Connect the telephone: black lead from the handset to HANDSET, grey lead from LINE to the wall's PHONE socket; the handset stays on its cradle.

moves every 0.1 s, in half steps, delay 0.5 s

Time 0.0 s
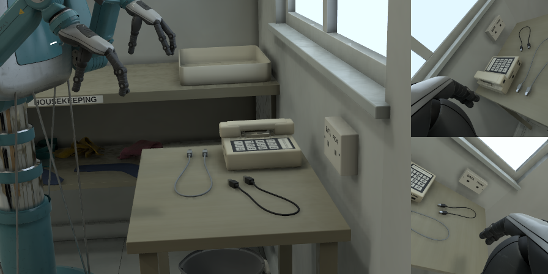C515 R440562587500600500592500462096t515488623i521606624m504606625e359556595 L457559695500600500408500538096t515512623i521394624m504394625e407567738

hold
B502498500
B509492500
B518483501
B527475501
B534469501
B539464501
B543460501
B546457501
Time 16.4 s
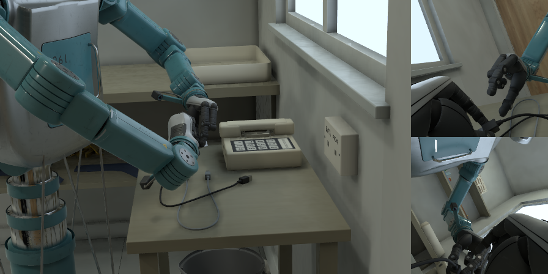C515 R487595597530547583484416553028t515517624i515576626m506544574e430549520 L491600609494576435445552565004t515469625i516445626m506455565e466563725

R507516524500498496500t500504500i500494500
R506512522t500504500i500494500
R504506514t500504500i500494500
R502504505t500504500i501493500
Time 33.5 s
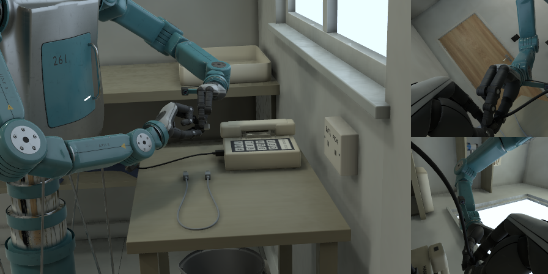C515 R488596625574541553494425566003t515534624i515560625m507544574e408579532 L492595628486575436502565576001t516464624i516440626m507456565e465555733

Rm500500497 L502490505t500501500i500498500
L504484514t500502500i500498500
R502502505496502500500m500500497 L510476524504498500500t500502500i500497500
R500504516488502500500 L519470531510494499500t500506500i500495500m500500501
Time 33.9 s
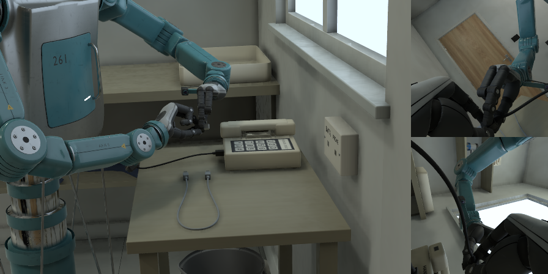C515 R488596625574541553494425566001t515536625i516560625m507544570e408579532 L492595628486575436502565576002t516464624i516440625m507456565e465554733

R498506536476500503500m500500497 L534474533520488493500t500508500i500494500m500501505
R497508551463500505500 L546484532531484490500i499495500
R499510564452502503500 L554492530536478488500m500500504
R498512570447502505500t502513495m500501498 L559498530540474486500m500499504
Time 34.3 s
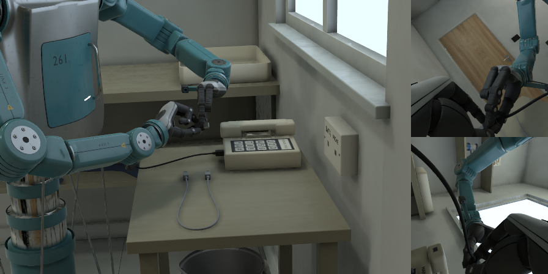C515 R488596625574541553494426566001t515537625i516560625m507544567e408579532 L493593630487576436502565576005t515466625i516438626m507456565e464551735

R496514573446502507500 L559502530543474485500
R499516572447502505500 L559504530543474485500
R501516569447502505500 L554506530542474487500m499500502
R503516564451504505500 L549508527539476487500
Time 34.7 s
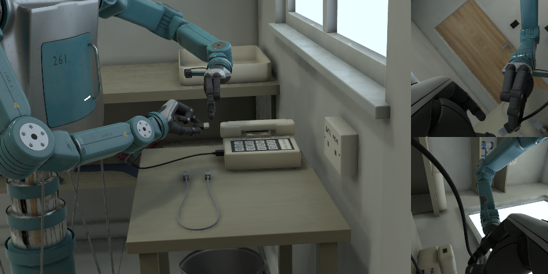C515 R488598634574552543496441580001t515537625i516560625m507544564e416577536 L501589637496586450497550586015t515474625i516432626m507457569e467539739

R512518548463502505500e538480580 L538508521529480489500
R519518531476502503500e514494561 L526504515518486492500m500500501
R519516515e504500534 L512502507509494496500
R516512504497500501500e501498514
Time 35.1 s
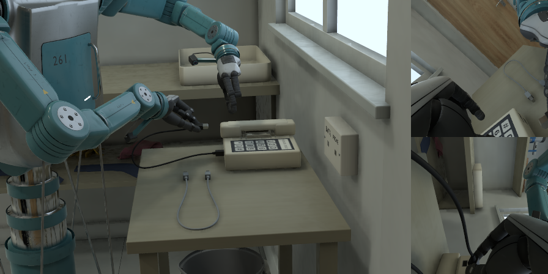C515 R488601648573566518498476597001t515537624i516560625m507545562e432572551 L514590645513597479484523596016t515475625i515431626m507456573e471533738

hold
R503502499
hold
hold
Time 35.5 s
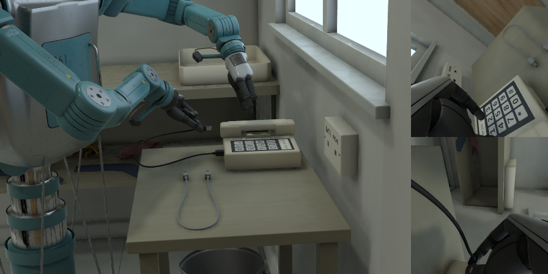C515 R490605657571570500500500600001t515537624i516560625m507545562e437569565 L521591649521598499473507596016t515475625i515431626m506456574e473535736

R505498496500494504500 L517502507502500497500
R507496492501490507500 L538504519501500494500
R508498493502492505500 L566508530503502490500
R508500498 L586512539504504484500
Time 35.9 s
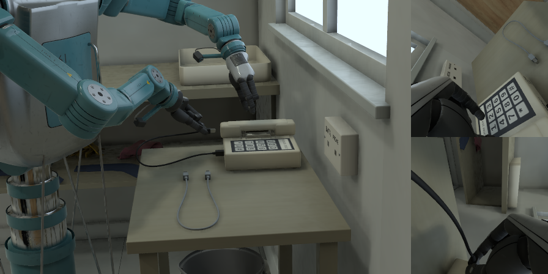C515 R492606657571570500500500600001t515537624i516560625m507545562e437569565 L521591649521598500473506596016t515475625i515431626m506456574e473534736

R511500501 L596516542505504482500
R512498502 L596520542505504482500
R512500500 L584528535503504486500
R510500499 L565534527502504488500
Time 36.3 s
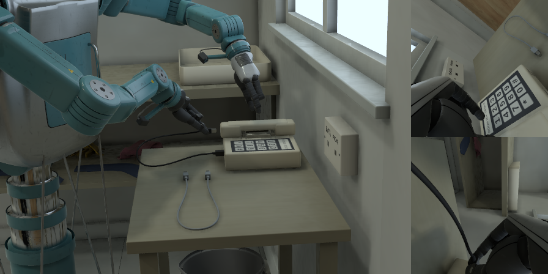C515 R493606656569573504495500600001t515537624i516560625m507545562e439566563 L529592653525597501474506596016t515475625i515431626m506456574e474535735

R509500500 L537542516502502492500
R508500502 L515544506
R504500500 L503538502
L500526500
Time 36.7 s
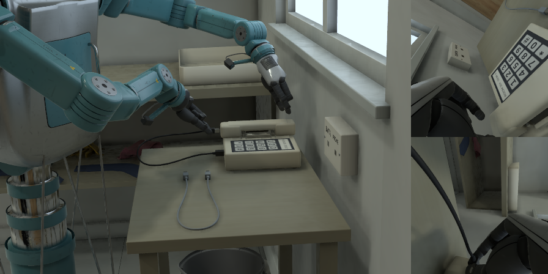C515 R495606656569573504495500600001t515537624i516560625m507545562e440565563 L549596662536593503477506597016t515475625i515431626m506456574e477538731

L500514500
hold
hold
hold
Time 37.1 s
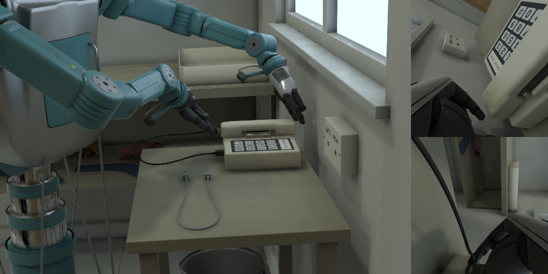C515 R497606656568573504495499600001t516537624i516560625m507545562e441564564 L554605664539592503479506598016t515475625i515431626m506456574e478542728

R505500498t503522491i504478491m500499501 L496500500
R510500499t505534483i507466482m500499502 L493500501
R518502496500498500500t505538479i507463478m500500501 L487502499
R524502493500494500500t505538479i507463478 L481504501e496488511
R528500490500494500500m500501499 L478506499i500501500
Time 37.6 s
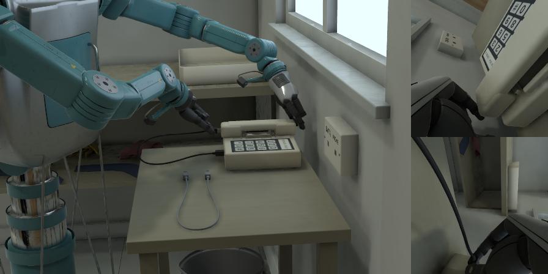C515 R497606656569573504495499600001t516537624i516560625m507545562e441564564 L554607664539592503479506597016t515475625i515431626m506456574e478543727

R533498486500494500500 L476508498
R531500485t504538478 L474510497i502505499
R530504483 L474510497i502508499
R526506487 Li503510499
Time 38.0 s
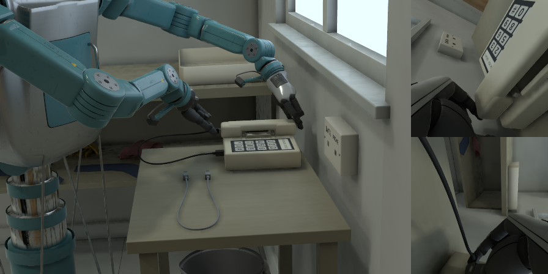C515 R499606656568573506492499600000t517538624i516560625m507545564e442562564 L552606664540592503478506597017t515475625i514429626m506456574e477542729

R524508490497502496500 Li503512499
R524506493 L477512496i503513498
R524504495 Li503514498
R515504497498506499500 L485510498i503514498
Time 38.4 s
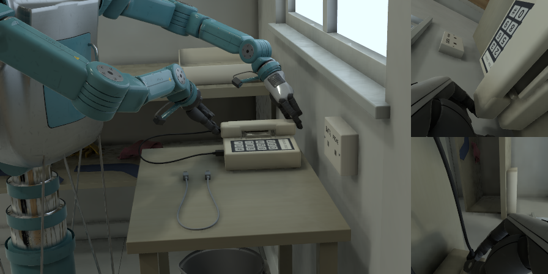C515 R501606655567574509488498599000t521541623i516562625m507545563e444559562 L551606664540591504476507597019t515475625i514425626m506456575e477541730

R509504496499508497500 L492508498i503514498
R507504495499508497500 Li503514498
Li503511498
hold
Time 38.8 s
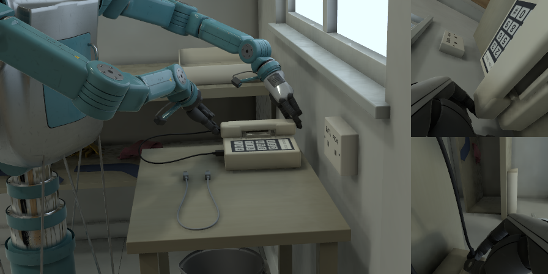C515 R501606656567574509488499599000t521541623i516562625m507545563e444559563 L551606664540592504475507597018t515475625i514427625m506456574e477541730

L488506498i503507499
Li503506499
Li502505499
hold
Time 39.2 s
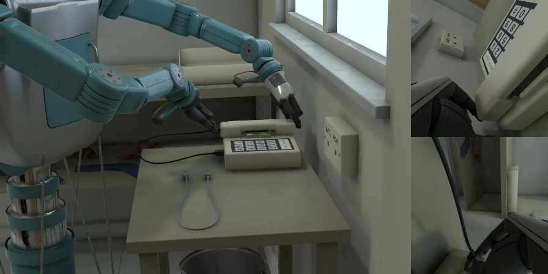C515 R500606656568573507491499600000t520540623i515562625m507545563e443561563 L552606664540592504476506597015t515475625i515435625m506456574e477541729

Li502504499
R510504494t501529485i507468484 Lt500501500i502502500
R505502498t500512496i502487496 L496506500t500503500i502500500
R501502503t500499500i500501500 L503506502i502499500
R499502502t500499500i500501500 L506502501i502499500
R499500502t500499500i500502500 L504498500i501498500
R497494501t500498500i500501500 L504486500i500498500
R493486501t499494500i500504500m500500501 L506474501501500498500
